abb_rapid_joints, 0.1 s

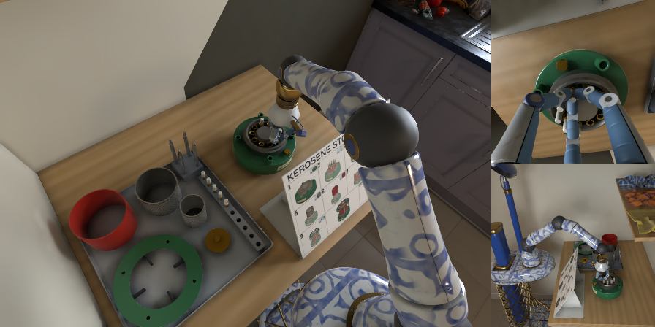R joints 10 47 -15 73 13 62 -75, 597 -180 963, 0 0 -100, 66 75 0, 7, tips 0 -12 146, 10 5 146, -10 5 145. Torso joints 571. Base. Camera 264 264 1636, 39 -37 -84, -62 -78 5
MoveAbsJ [9.6,46.8,-15.3,73.2,12.7,62.0,-75.0], vmax, fine, tool0;
g_MoveTo 6.9;
Set_thumb [0.0,-11.5,145.5];
Set_index [9.9,5.2,145.7];
Set_middle [-10.3,5.4,145.5];
Set_torso [571.2];
Set_base [0.0,0.0,0.0];

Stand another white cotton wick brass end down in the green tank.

MoveAbsJ [9.6,46.8,-15.3,73.1,12.7,62.1,-75.0], vmax, fine, tool0;
g_MoveTo 8.5;
Set_thumb [0.0,-12.3,145.5];
Set_index [10.9,6.2,145.7];
Set_middle [-11.3,6.4,145.4];
Set_base [-0.1,0.0,0.0];
